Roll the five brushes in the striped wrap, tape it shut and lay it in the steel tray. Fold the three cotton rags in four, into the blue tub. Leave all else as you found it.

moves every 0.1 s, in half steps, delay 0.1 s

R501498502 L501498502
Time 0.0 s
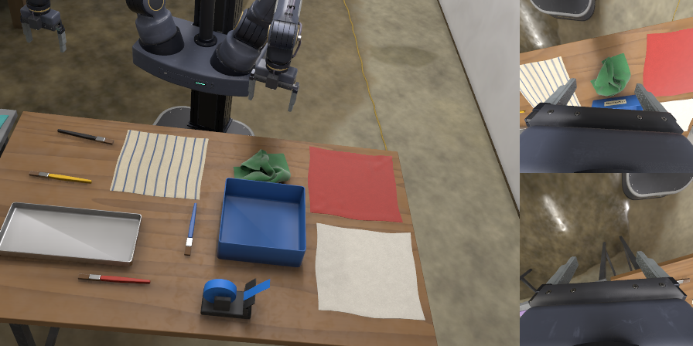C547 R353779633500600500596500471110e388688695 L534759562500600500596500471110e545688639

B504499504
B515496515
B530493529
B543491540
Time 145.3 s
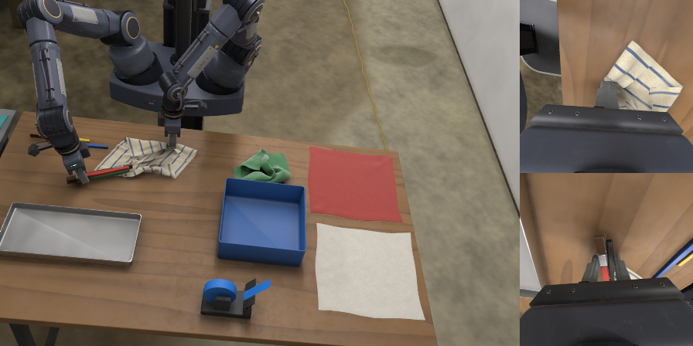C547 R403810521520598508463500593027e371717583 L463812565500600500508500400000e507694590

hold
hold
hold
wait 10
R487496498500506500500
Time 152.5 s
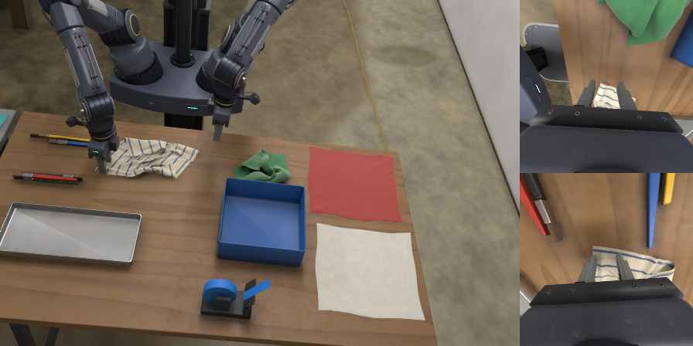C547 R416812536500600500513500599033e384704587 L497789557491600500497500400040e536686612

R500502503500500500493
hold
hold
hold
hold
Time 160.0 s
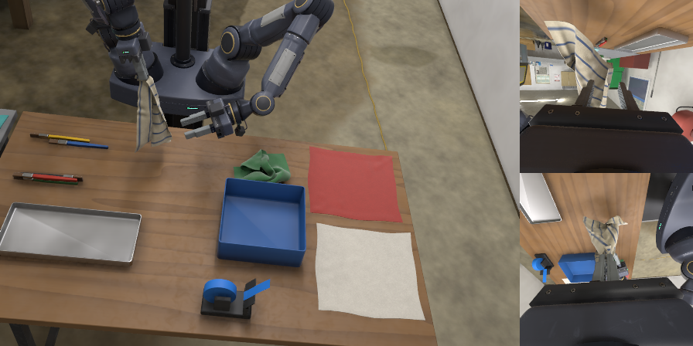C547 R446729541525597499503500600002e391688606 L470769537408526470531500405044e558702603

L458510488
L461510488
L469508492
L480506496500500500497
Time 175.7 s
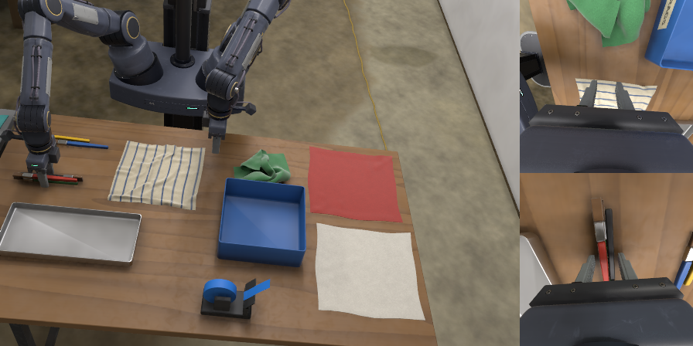C547 R378812518500600500503500600042e372713586 L497788542500600500497500400034e527688602

hold
R501498502500500500497
hold
R500498503500500500497
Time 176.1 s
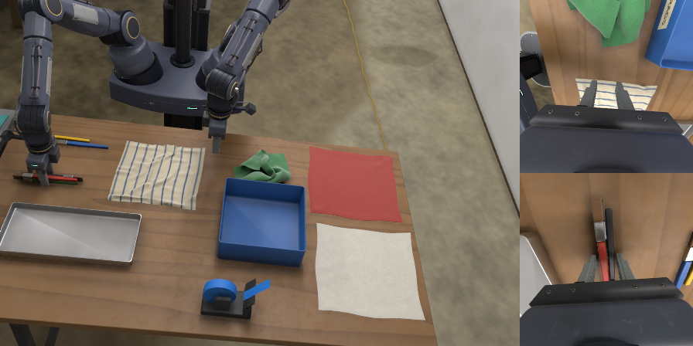C547 R378812518500600500503500600036e372713585 L497788542500600500497500400034e527688602

hold
R501500502499500498497
hold
R501498502500500500497
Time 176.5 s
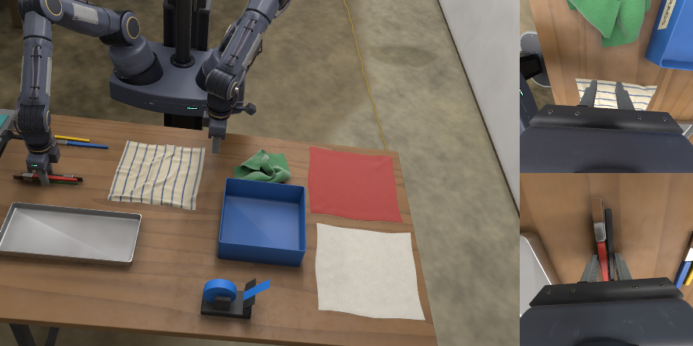C547 R378812518500600500503500600030e372713586 L497788542500600500497500400034e527688602

hold
R501498502500500500497
hold
R500498503498500501497
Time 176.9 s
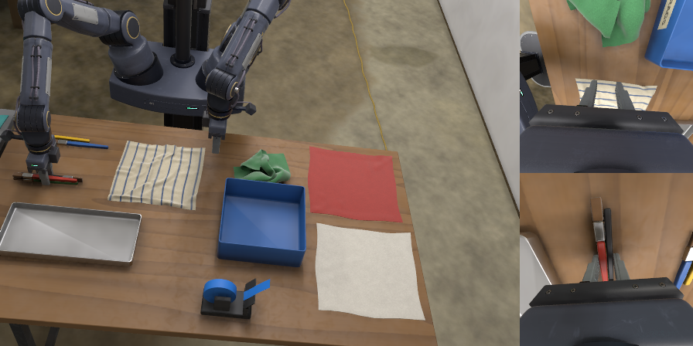C547 R378812518500600500503500600025e372713586 L497788542500600500497500400034e527688602

hold
hold
R500498500
hold
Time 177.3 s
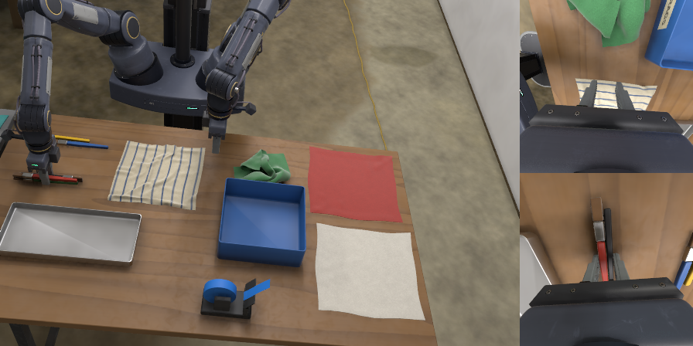C547 R378812518500600500503500600025e372713586 L497788542500600500497500400034e527688602

hold
hold
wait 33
R503494503
R504490502
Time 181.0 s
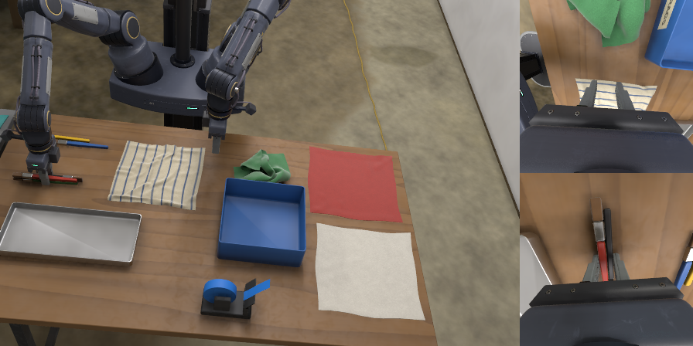C547 R378812518500600500503500600025e372713586 L497788542500600500497500400034e527688602

R507484502e497500503
R510480502
R513482502
R517484501
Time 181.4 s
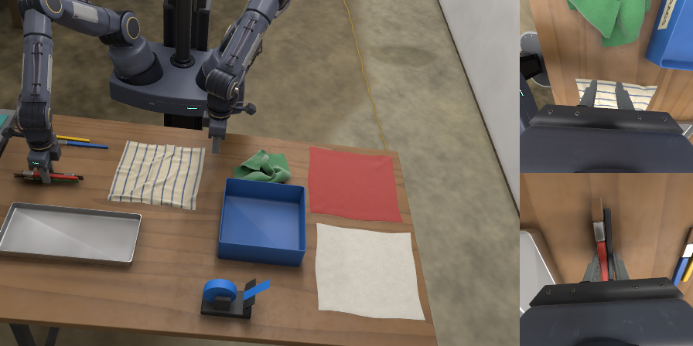C547 R380809518500600500503501600025e372712587 L497788542500600500497500400034e527688602

R523488502
R529492504
R542494503
R554494504500502500500
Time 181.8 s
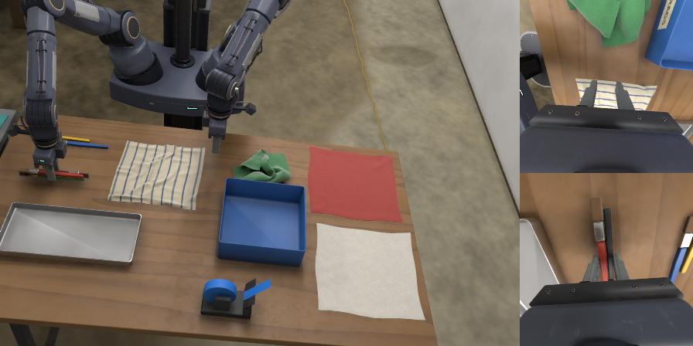C547 R385807519500600500503500600025e374710587 L497788542500600500497500400034e527688602

R566494504
R573494506
R580494505
R586496506
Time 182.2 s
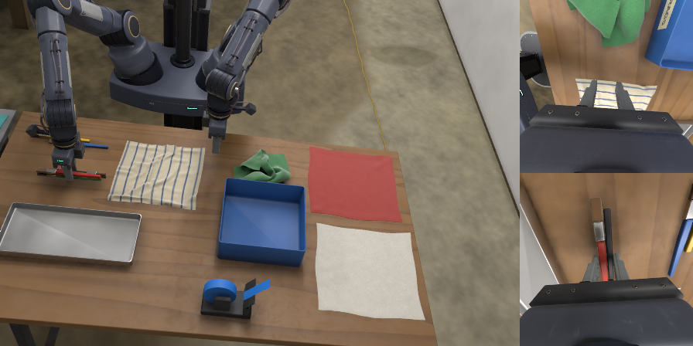C547 R402806519500600500504500600025e381709585 L497788542500600500497500400034e527688602

R586496506
R586496506
R583496505
R582498504
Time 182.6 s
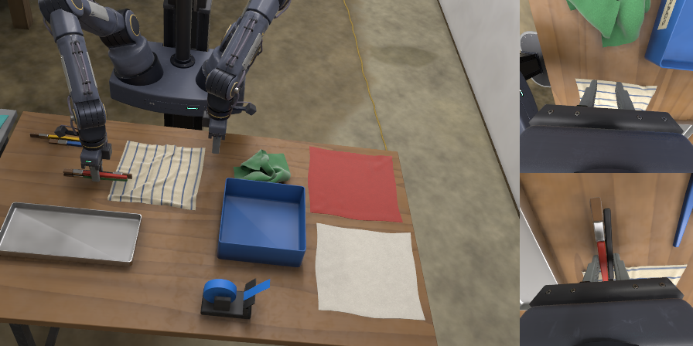C547 R419806520500600500504500600025e390708581 L497788542500600500497500400034e527688602

R574498503
R569498504
R564498504
R562498502
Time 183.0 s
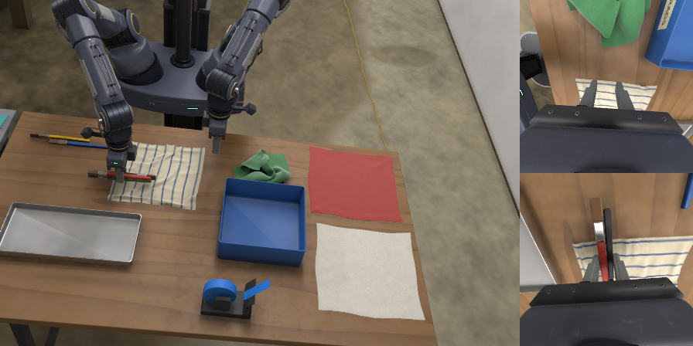C547 R436805520499600500504500600025e398709578 L497788542500600500497500400034e527688602

R561500503
R558502503500502500500
R555504503
R549504503
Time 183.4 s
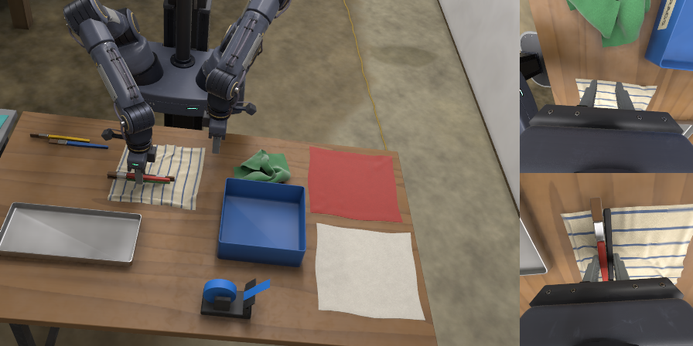C547 R447806521499600500505500600025e407711576 L497788542500600500497500400034e527688602

R535504501
R523506502
R511508501
R503508500
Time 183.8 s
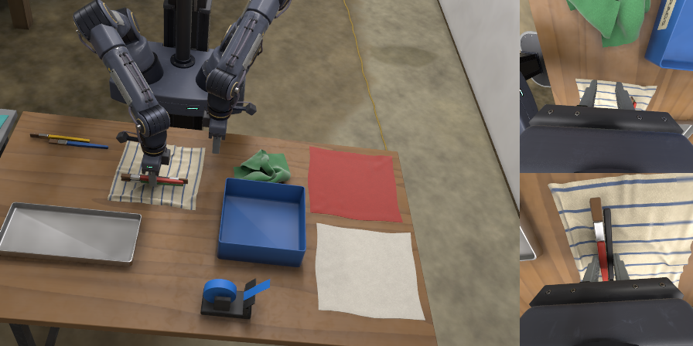C547 R455808521499600500505500600025e411713574 L497788542500600500497500400034e527688602

R500512503
R500514503
R498512501
R498506501499500498516
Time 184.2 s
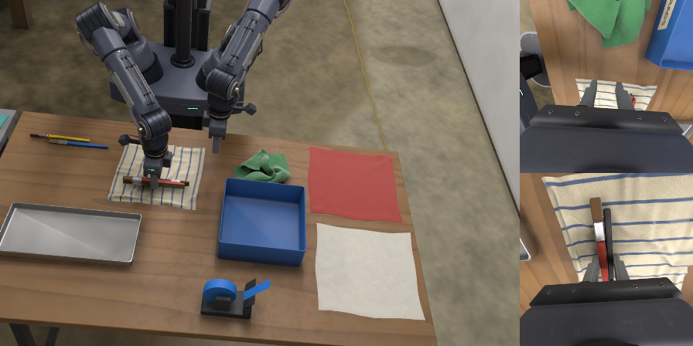C547 R455811521499600500505500600025e411714574 L497788542500600500497500400034e527688602

hold
hold
hold
hold
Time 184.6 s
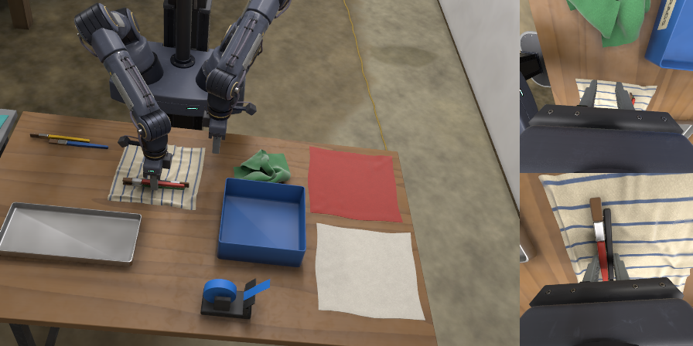C547 R455811521500600500505500600025e411714574 L497788542500600500497500400034e527688602

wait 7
R498500501
hold
hold
hold
R497480503
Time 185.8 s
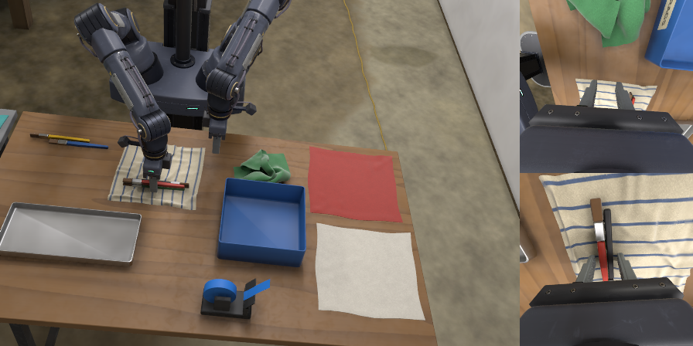C547 R455811521500600500505500600041e411714574 L497788542500600500497500400034e527688602

R494458502
R494448502
R491448502
R483464504
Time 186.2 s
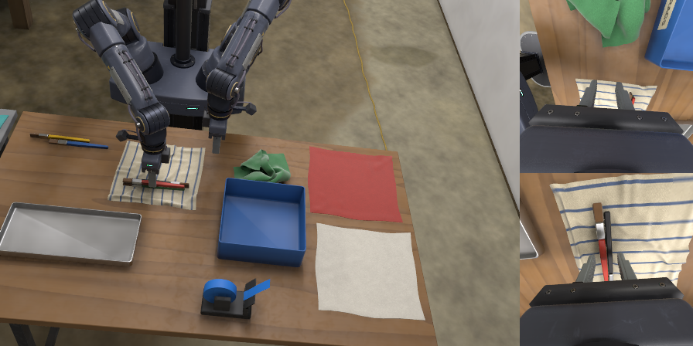C547 R454803521500600499505501600041e409710577 L497788542500600500497500400034e527688602

R474480509
R460488515
R447488521
R434490527
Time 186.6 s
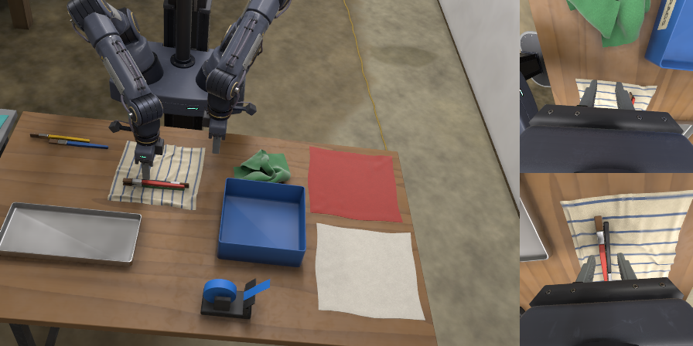C547 R447799523500600499505501600041e403706581 L497788542500600500497500400034e527688602

R424492534501500502497
R413492537
R409492538500498500500
R406492541
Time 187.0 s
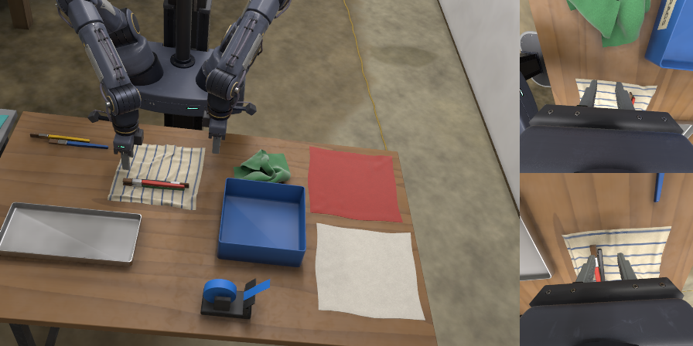C547 R430797530500600500504500600038e391699589 L497788542500600500497500400034e527688602

R401494545
R401494545
R400494546
R403496546
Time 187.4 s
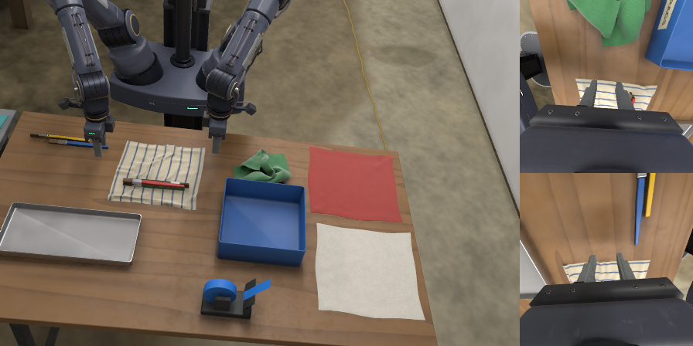C547 R408796539500600499504501600038e380694602 L497788542500600500497500400034e527688602

R406498543501500502497
R416498540
R420498539500498500500
R420506542
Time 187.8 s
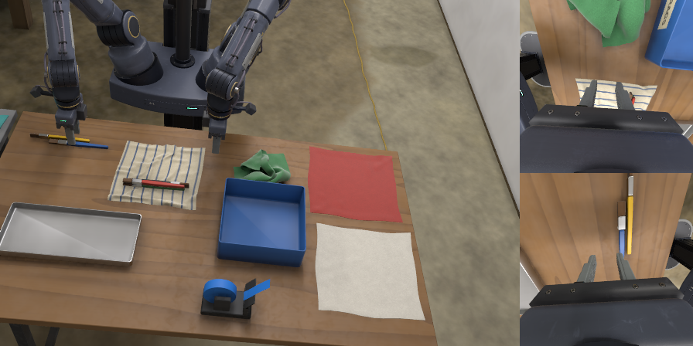C547 R388796548500600500503500600038e374692613 L497788542500600500497500400034e527688602

R421514543
R420524545
R427528541
R442528534
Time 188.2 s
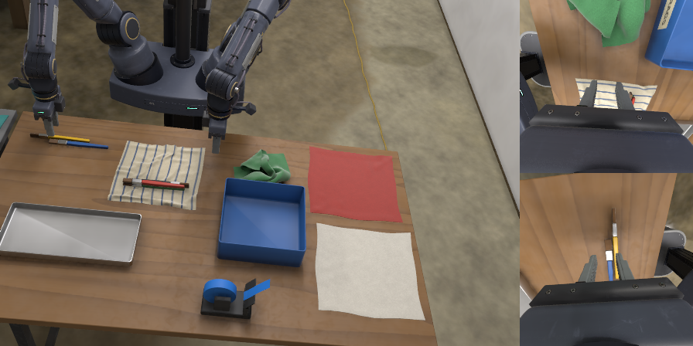C547 R371800557500600500503500600035e370691619 L497788542500600500497500400034e527688602

R461520522
R480510514501500502497
hold
hold
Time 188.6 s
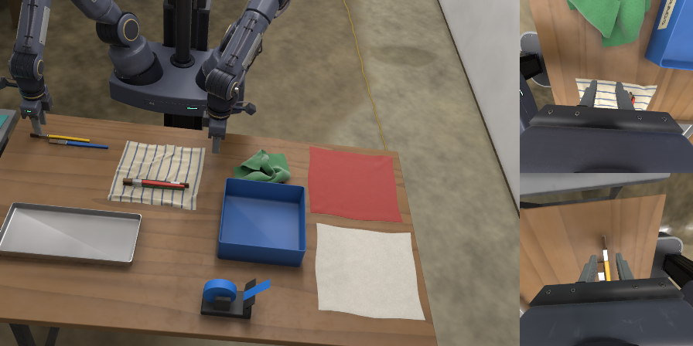C547 R363804561500600500503500600034e369692619 L497788542500600500497500400034e527688602

hold
hold
hold
R500506500
R500516500499500498497
